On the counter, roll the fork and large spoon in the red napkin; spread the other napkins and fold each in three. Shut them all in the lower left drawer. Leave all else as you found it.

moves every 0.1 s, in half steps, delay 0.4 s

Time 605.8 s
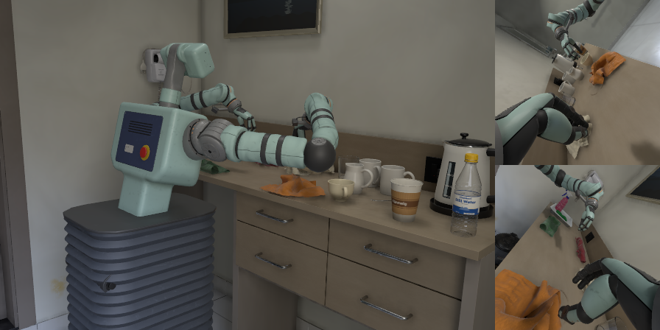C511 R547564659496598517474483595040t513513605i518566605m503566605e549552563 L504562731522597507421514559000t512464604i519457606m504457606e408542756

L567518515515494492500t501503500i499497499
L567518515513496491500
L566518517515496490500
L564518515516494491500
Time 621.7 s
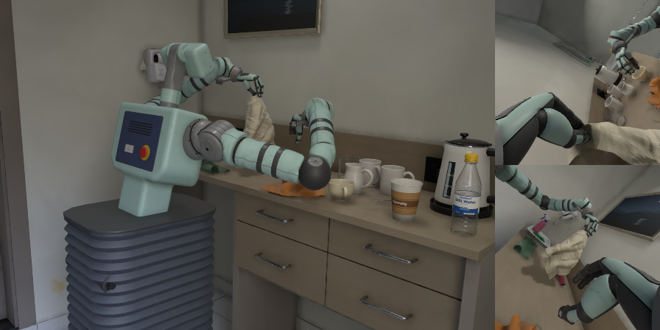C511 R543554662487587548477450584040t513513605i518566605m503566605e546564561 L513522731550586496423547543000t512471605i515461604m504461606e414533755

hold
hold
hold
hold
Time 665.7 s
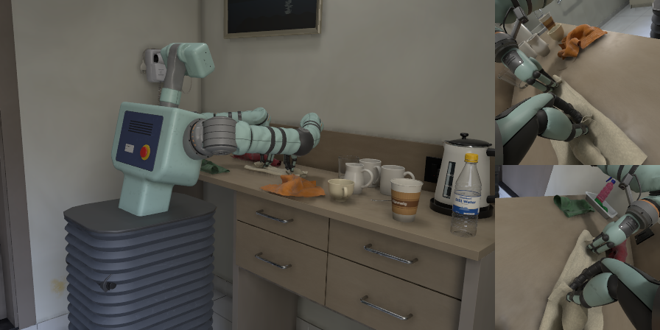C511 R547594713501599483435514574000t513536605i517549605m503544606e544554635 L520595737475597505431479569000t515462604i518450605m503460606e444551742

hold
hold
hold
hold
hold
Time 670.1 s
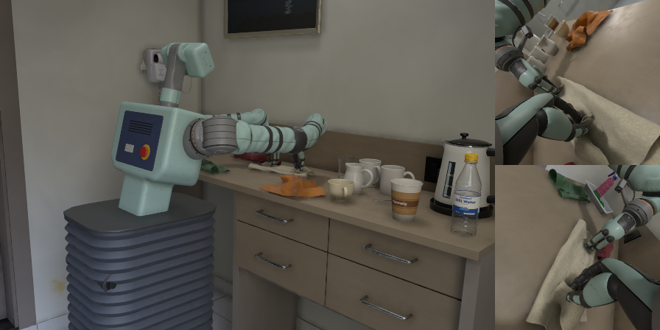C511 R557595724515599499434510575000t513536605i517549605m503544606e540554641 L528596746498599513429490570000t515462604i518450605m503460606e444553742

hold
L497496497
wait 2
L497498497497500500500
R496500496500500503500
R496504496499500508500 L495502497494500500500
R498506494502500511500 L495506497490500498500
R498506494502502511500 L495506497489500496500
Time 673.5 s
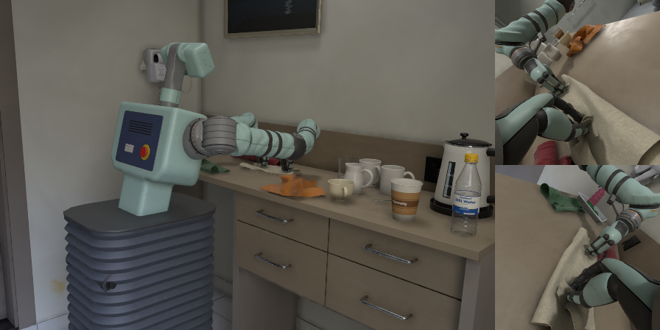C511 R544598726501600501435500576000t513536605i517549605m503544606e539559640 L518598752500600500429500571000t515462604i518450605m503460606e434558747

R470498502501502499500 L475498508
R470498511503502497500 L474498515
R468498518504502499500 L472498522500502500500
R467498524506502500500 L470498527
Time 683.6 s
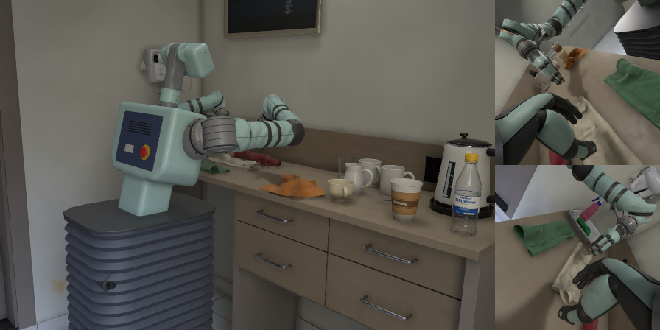C511 R514574730506600506437499578040t512513605i517565605m504565605e540548641 L482577768500600501432499573040t512487604i517434605m503435605e404548756

R544482429498500504500 L528496417
R544482429500500506500 L528496417500502500500
R544484429500500506500 L529498418
R543484430 L529498418
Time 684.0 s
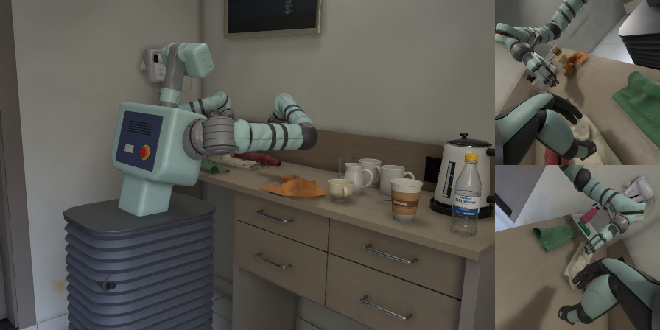C511 R523572718502600507437496577040t512513605i517565605m504565605e547549631 L488576753500600501432500574040t512487604i517434605m503435605e405549756

R543484430498500504500 L528496420497502500500
R543484430500498506500 L528496420
R541484432500498506500 L528500420500502500500
R540486433498500504500 L528500420
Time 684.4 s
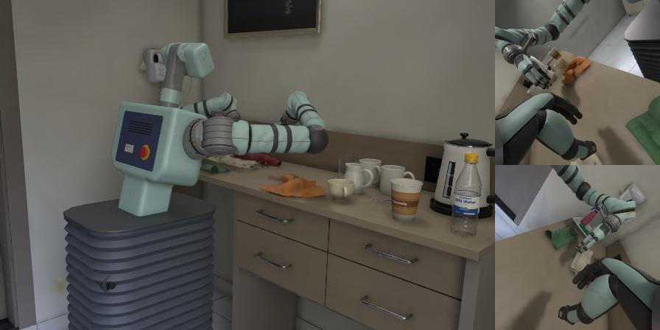C511 R533568701499600507437494577040t512513605i517565605m504565605e554549612 L495577733500600501433499574040t512487604i517434605m503435605e411551756

R538486434501502504500 L526502418499502499500
R535488437504502502500e499492439 L526506418499502499500
R532492440504500502500 L526508421499504499500
R532492440504502502500 L526508421
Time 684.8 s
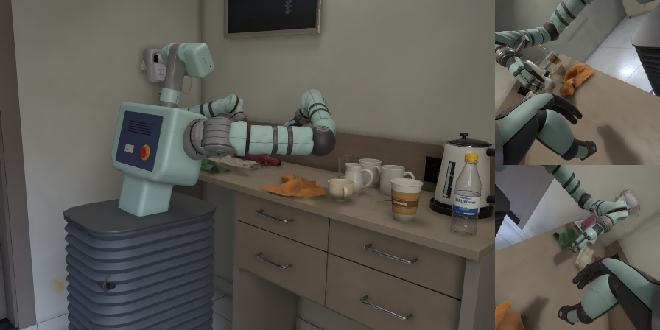C511 R543565686495600507437492577040t512513605i517565605m504565605e556548598 L502577715499600501434499575040t512487604i517434605m503435605e421551753

R531494441504502502500 L525512422500504500500
R531494441506502500500 L523512421
R531494441506502500500 L523512421499502499500
R528494441505502503500 L523510421499504499500e553516461
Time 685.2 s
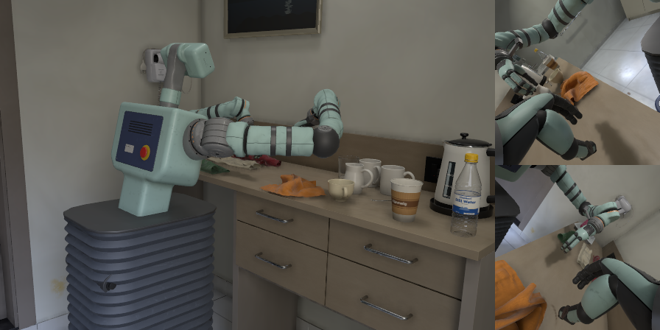C511 R551564672494599511438487578040t512513605i517565605m504565605e555546583 L508579697500600500436500577040t512487604i517434605m503435605e432552749

R529492442505502503500 L525510422e554516458
R529492445504502502500 L524512425500504497500
R524494452504500502500 L521514433
R518496460504500502500 L518516442
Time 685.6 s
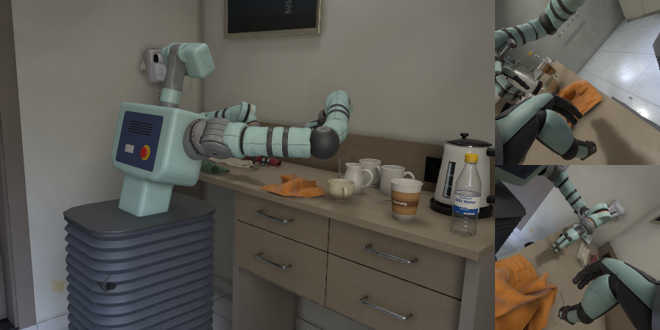C511 R558563659493598516440483578040t512513605i517565605m504565605e552545571 L514582679499600500438500578040t512487604i517434605m503435605e445554741

R512496468503500500500 L514518453500500500500
R507496478503500500500e498512494 L511518464
R505498485501500501500e501524501 L506518473
R504498489501500501500e501522501 L504516480
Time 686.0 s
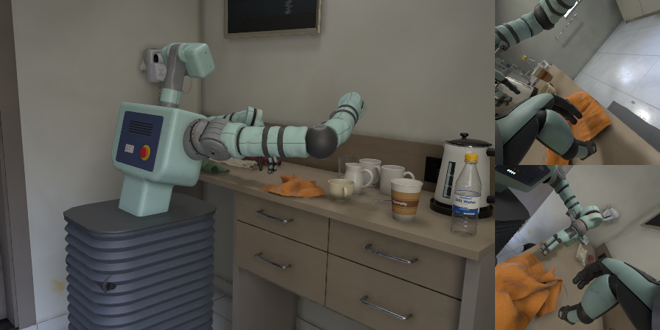C511 R564562649491598520440479578040t512513605i517565605m504565605e549543564 L519586665500600500439500579040t512487604i517434605m503435605e453555734

R499496493501500501500e501518501 L502510487
R499496496e502512506 L501504492
L499500496
hold
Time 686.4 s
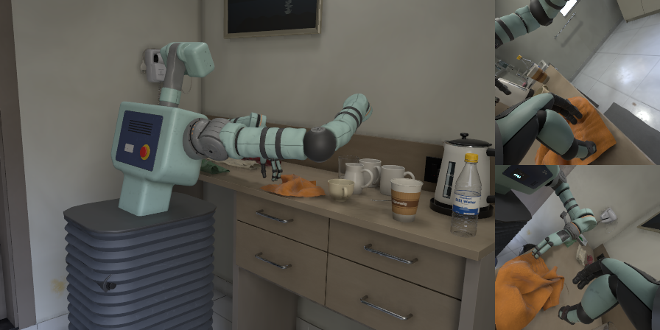C511 R566562644490597522441477577040t512513605i517565605m504565605e548544560 L522590658500600501439499580040t512487604i517434605m503435605e458557728

hold
hold
hold
L497498500
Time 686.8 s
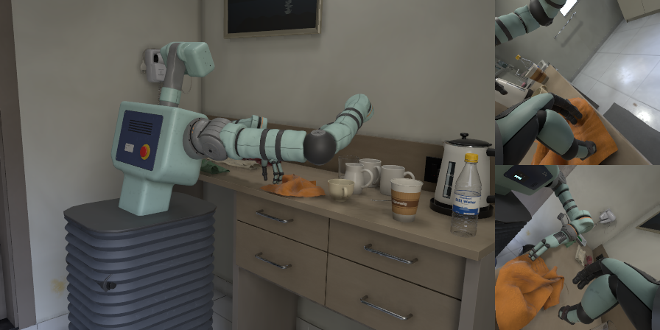C511 R566562643490597522441476577040t512513605i517565605m504565605e547546560 L523592656500600500439500579040t512487604i517434605m503435605e459559726

R494496500 L496498501
R493496501 L494498502
L496498504
R496496501
hold
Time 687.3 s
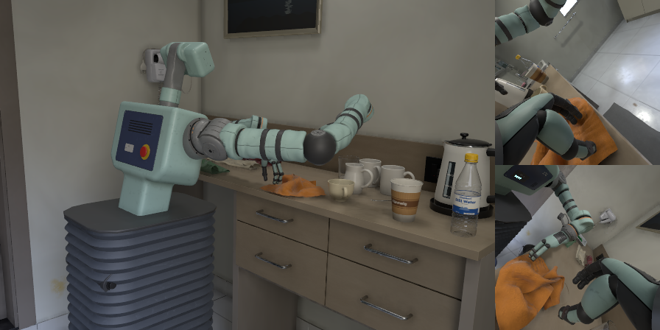C511 R566562644490597522441476577040t512513605i517565605m504565605e547546560 L523592656500600500439500579040t512487604i517434605m503435605e459559726

hold
L499500499
L500504497
L503508497
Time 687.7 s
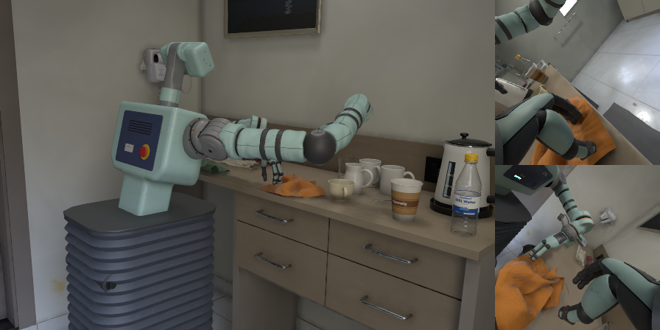C511 R566562644490597522441476577040t512513605i517565605m504565605e547546560 L522592657500600500439500579040t512487604i517434605m503435605e458559727

L504510496
L503512497
L503512497
L500512497
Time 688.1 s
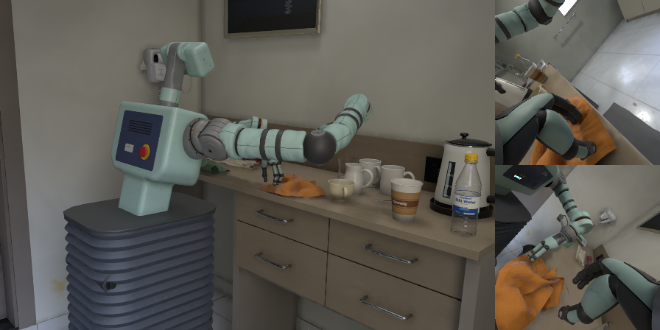C511 R566562644490597522441476577040t512513605i517565605m504565605e548546560 L523593656500600500439500580040t512487604i517434605m503435605e458559726

L497512500
L497512500
L497508500
L497502500
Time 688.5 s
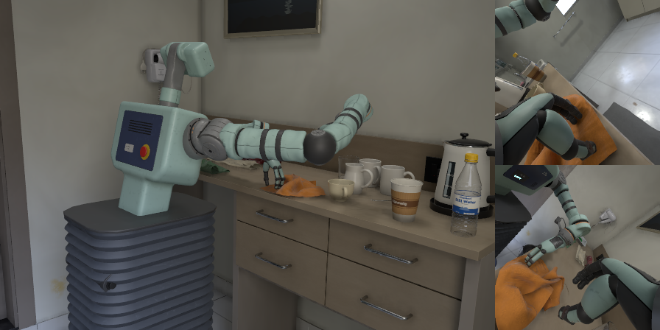C511 R566562644490597522441476577040t512513605i517565605m504565605e548546560 L524597656500600500439500580040t512487604i517434605m503435605e459561725

Lm501499500
hold
hold
Lt500495500i500505500m500504500
hold
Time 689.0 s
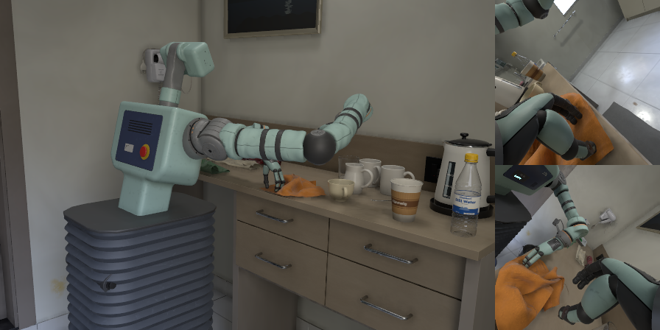C511 R566562644490597522441476577040t512513605i517565605m504565605e548546560 L524599656500600500439500579040t512487604i517435605m504434605e459563725

hold
Lt500496500i500504500m500504500
Lt501496500i500504500m500504500
Li500504500m500504500
Lt500496500i500504500m500504500
Lt500496500i500504500m500504500
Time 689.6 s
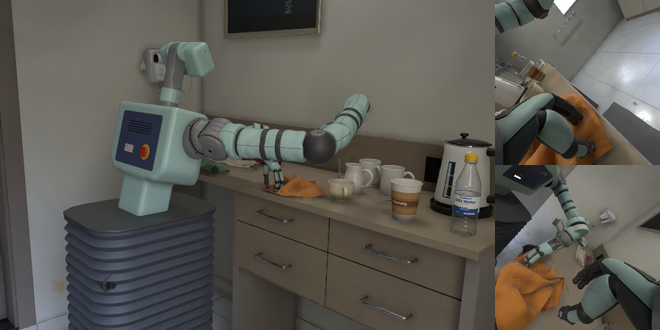C511 R566562644490597522441476577040t512513605i517565605m504565605e548546560 L524599656500600500439500579034t512485604i517438605m504438605e459563725

Lt500496500i500504500m500504500
Lt500495500i500504500m500504500
Li500504500m500504500
Lt500495500i500504500m500504500
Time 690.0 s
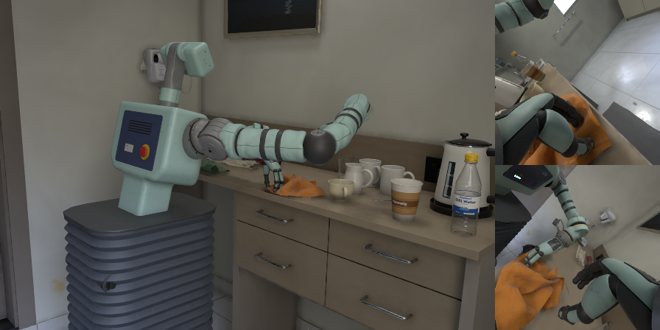C511 R566562644490597522441476577040t512513605i517565605m504565605e548546560 L524599656500600500439500579026t512482604i517443605m504443605e459563725

Lt500495500i500504500m500504500
Lt501495500i500504500m500504500
Lt501495500i500504500m500504500
Lt501495500i500504500m500504500
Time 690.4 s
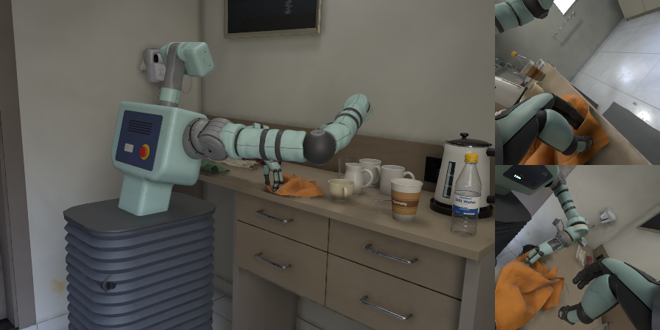C511 R566562644490597522441476577040t512513605i517565605m504565605e548546560 L524599656500600500439500579019t512478605i517447605m504447605e459563725

Lt500495500i500505500m500504500
Lt500495500i500505500m500504500
Lt500495500i500505500m500505500
Lt500494500i500505499m500505500
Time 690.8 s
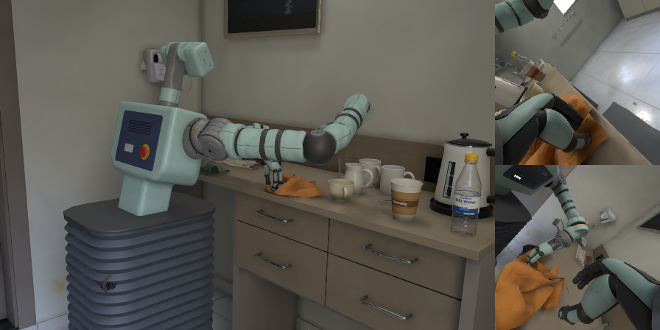C511 R566562644490597522441476577040t512513605i517565605m504565605e548546560 L524599656500600500439500579010t512474605i517451605m504451605e459563725

Lt500494500i500505499m500505500
Lt500497499i500502499m500502500
Lt501491497i500506498m500503498
Lt501487496i499509497m500504498
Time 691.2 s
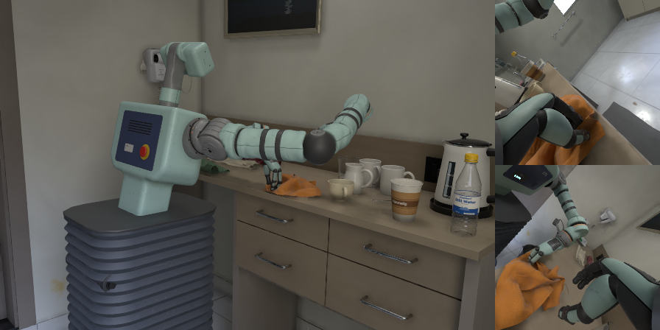C511 R566562644490597522441476577040t512513605i517565605m504565605e548546560 L524599656500600500439500579000t512469605i517457606m504457605e459563725

Lt501485496
hold
Li499509497
Lm501505497
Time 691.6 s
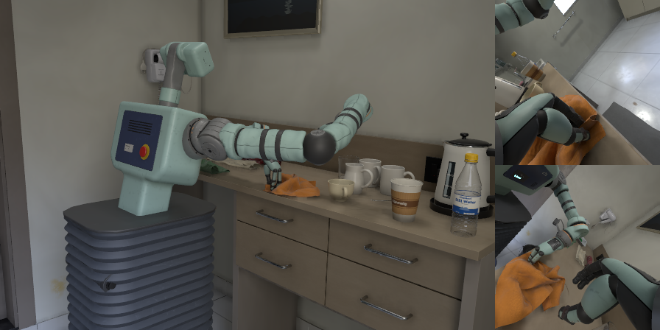C511 R566562644490597522441476577040t512513605i517565605m504565605e548546560 L524599656500600500439500579000t512469605i518457606m504458606e459563725

Li499510496
hold
Lt501485495
Lm500506498
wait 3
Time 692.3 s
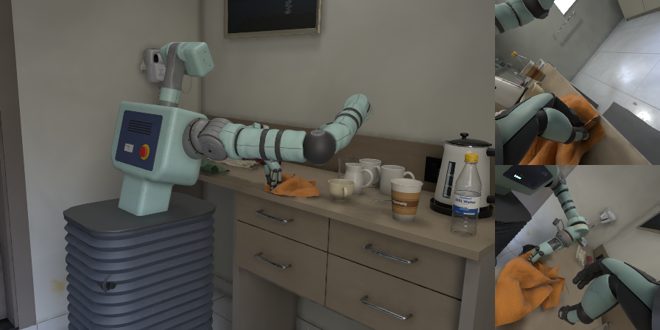C511 R566562644490597522441476577040t512513605i517565605m504565605e548546561 L524598656500600500439500579000t512469606i517458605m504459606e459563725

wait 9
L496504504t502481493i499512495m500506497
R496498501 L495502507t502480492m500507496
R493498504 L492502509
R493500507499500499500 L491500514
R491500508 L489496518
R487500509497498497500 L487494522
R484500512 L484492525
R482502513497496497500 L481492527
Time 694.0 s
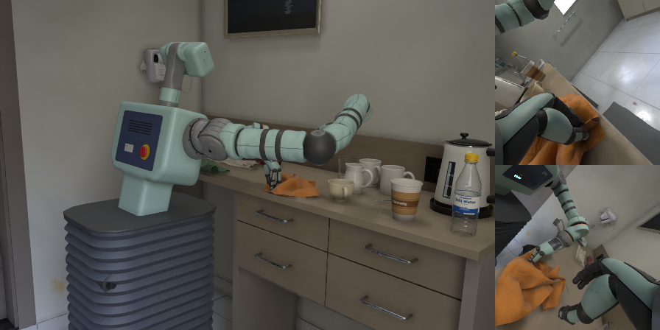C511 R565562644490597522441476577040t512513605i517565605m504565605e548547561 L524599656500600500439500579000t512469606i517458605m503459606e458563725

R478506517496494498500 L476494530
R473508524496494498500 L474496534
R472508525495494497500 L471496536
R469508525495492497500 L469496538
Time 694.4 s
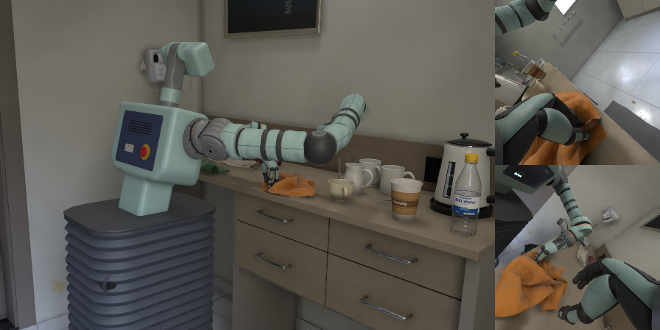C511 R563563646491597521440478577040t512513605i517565605m504565605e548547562 L522598661500600500439500579000t512469606i517459605m503459606e455563729

R469508525495492497500 L471496536
R469508525496492498500 L471496536
R469506525496492498500 L469498538e466510525
R470508527496492498500 L469498538
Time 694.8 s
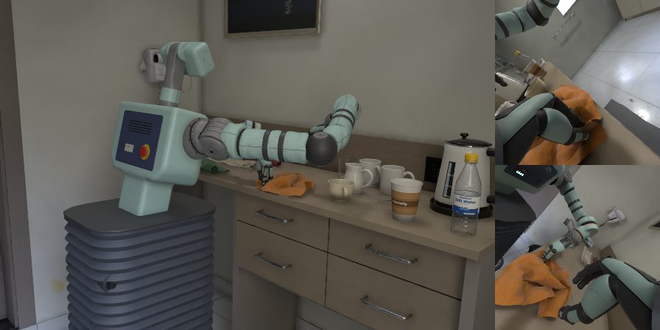C511 R558566652492598516435483574040t512513605i517565605m504565605e550549567 L516597670500600500439500579000t512469606i517459605m503459606e447563737

R470508527495492497500 L469498538
R469508525495492497500 L471494536
R469508525496492498500 L471496536
R469508525496492498500 L471498536
